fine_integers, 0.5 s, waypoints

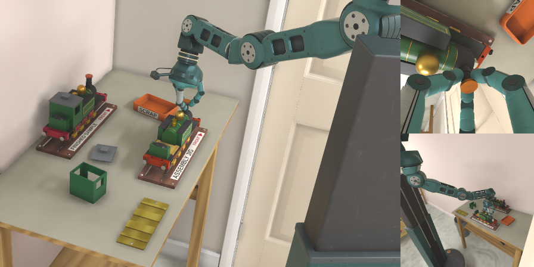R 548 285 138, 24 -14 -96, 84 -46 27, 13, tips 0 -15 152, 12 7 152, -13 7 153. Base. Camera -1016 559 1013, 83 -18 -52, -13 -98 12
54841,28505,13837,24899,14738,2005,1262,0,-1495,15245,1237,714,15194,-1264,730,15289,0,0,0

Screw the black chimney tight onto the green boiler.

54824,28440,13869,28626,-865,-46,0,0,-411,14757,-52,21,14429,173,-155,14433,-102,0,-1
